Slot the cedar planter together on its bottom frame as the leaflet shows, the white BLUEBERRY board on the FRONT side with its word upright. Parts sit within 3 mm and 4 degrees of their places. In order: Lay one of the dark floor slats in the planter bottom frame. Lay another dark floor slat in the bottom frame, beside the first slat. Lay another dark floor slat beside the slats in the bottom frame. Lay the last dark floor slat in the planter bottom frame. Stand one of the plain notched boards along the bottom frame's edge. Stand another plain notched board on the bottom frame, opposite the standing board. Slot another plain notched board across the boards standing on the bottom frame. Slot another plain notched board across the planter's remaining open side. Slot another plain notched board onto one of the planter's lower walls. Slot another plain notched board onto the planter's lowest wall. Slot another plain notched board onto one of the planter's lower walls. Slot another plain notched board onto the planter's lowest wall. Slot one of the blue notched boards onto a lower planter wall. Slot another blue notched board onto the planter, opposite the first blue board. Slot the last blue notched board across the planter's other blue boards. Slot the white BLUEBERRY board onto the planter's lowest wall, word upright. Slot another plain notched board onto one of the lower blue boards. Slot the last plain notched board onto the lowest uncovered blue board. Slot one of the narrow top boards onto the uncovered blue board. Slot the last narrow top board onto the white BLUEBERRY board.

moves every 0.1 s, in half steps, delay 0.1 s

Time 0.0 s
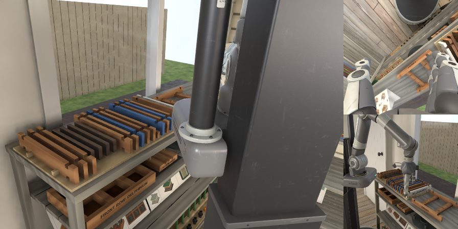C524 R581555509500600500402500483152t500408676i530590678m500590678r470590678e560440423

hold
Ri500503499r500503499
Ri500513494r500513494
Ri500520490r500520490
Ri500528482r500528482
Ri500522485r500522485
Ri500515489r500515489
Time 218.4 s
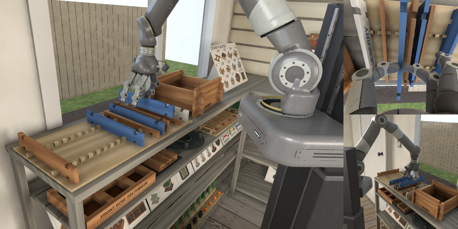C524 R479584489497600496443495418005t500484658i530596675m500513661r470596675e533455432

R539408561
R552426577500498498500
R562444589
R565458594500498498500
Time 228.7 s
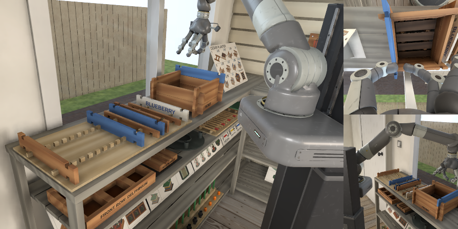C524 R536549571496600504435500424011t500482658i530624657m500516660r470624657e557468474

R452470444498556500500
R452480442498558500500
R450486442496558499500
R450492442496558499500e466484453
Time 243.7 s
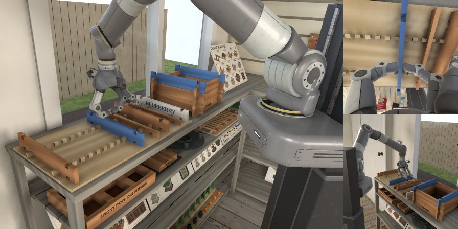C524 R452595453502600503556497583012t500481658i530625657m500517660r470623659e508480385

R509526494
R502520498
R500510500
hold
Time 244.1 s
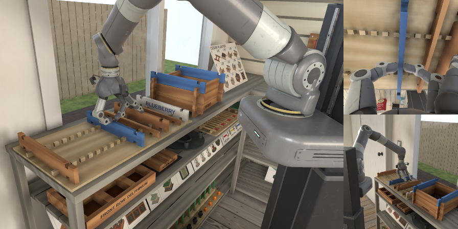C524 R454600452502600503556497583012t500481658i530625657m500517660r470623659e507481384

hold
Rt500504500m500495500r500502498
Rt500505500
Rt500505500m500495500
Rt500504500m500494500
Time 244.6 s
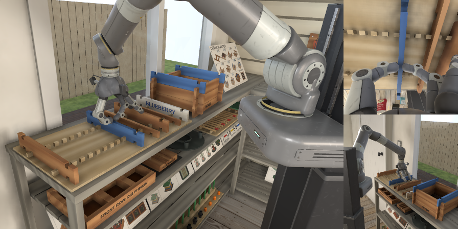C524 R454600452502600503556497583006t500484658i530625657m500513661r470622660e507482384

Rt500500499m500497498
Rt500502498i500497503m500493496r500500499
Rt500504496i500493506m500490493r500496503
Rt500505496i500493506r500493506
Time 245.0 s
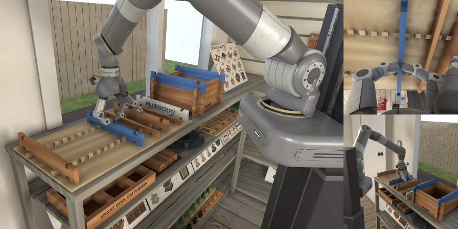C524 R454600452502600503556497582005t500484658i530624658m500512661r470620661e507482384

Rt500507496i500492506m500489494r500493505
Ri500492506r500495503
Ri500492506r500496503
Ri500492505r500493504
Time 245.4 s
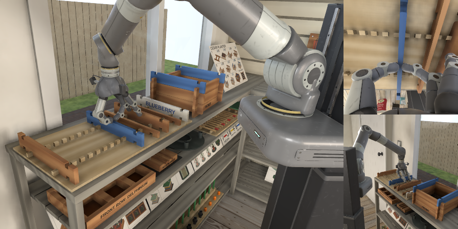C524 R454600452502600503556497582005t500484658i530614666m500512661r470610668e507482384

Ri500492505r500493504
R500496500i500493504r500496502
R500478500i500492504r500495502
R500452500i500493504r500495503
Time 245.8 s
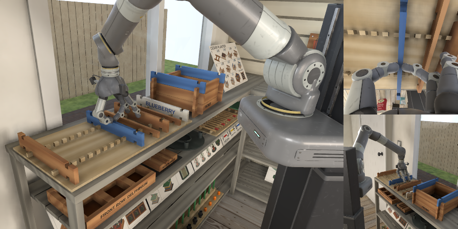C524 R454599452502600503556497582005t500484658i530605672m500512661r470604672e507481384

R502420500i500494503r500494503
R503398507i500495502r500495502e533458496
R510390524500504500500
R516394544500508498500i500497501r500497501
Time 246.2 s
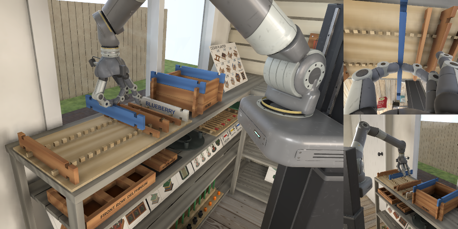C524 R454580453501600503557497582005t500484658i530597675m500512661r470597675e513474383

R527408570498522498500
R536426590498534500500
R541444604498542500500
R544454610498548500500
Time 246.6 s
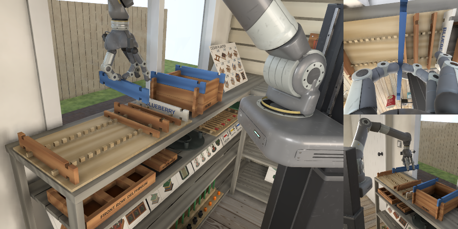C524 R461561470502600502572497569005t500484658i530595676m500512661r470595676e517467390

R545464613500548500500
R545472613500548500500
R545478613500548502500
R547482615500548502500
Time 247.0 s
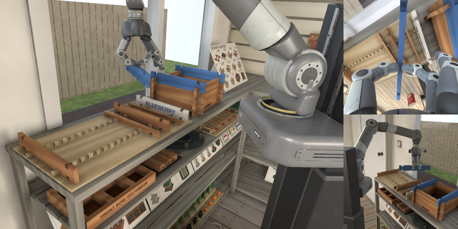C524 R471554495502600500593498538005t500484658i530595676m500512661r470595676e513469405

R547486615500548502500
R547490615502548502500
R547492615502548500500e487540589
R547494615502548500500e494544595
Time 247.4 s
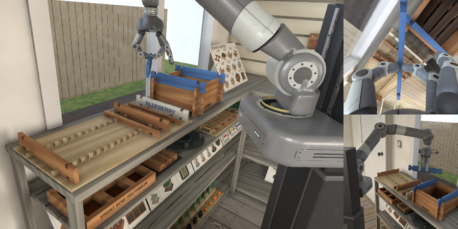C524 R482551520501600499600499501005t500484658i530595676m500512661r470595676e510475424

R545498615502548502500e505544599
R545500613501546504500
R547500613502544502500
R544504608502538502500
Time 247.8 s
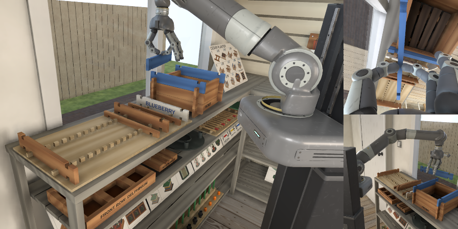C524 R492551546501600499594499465005t500484658i530595676m500512661r470595676e511485447

R537508595504526503500
R532510577504514503500
R524512557
R514516541
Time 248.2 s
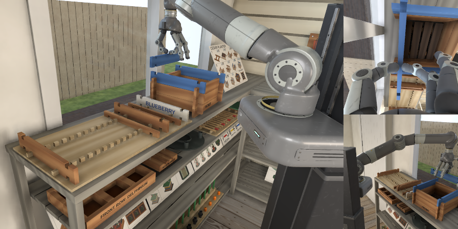C524 R500553565500600499586500449005t500484658i530595676m500512661r470595676e520494468

R506520522502500500500
R501520506
R498512500
hold
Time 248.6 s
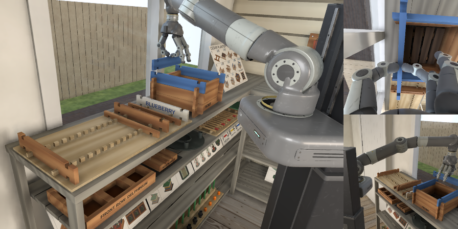C524 R502557570500600500586500448005t500484658i530595676m500512661r470595676e524499474

hold
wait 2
R500500500
R502504498
R504508499500500502500
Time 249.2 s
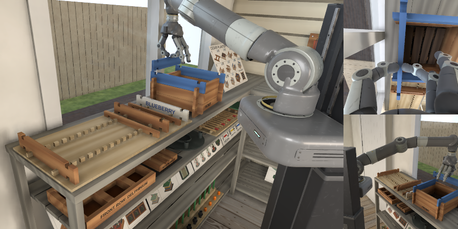C524 R502557570500600500586500449005t500484658i530595676m500512661r470595676e523499474

R502510498
R502508500
R500508500
R500510500
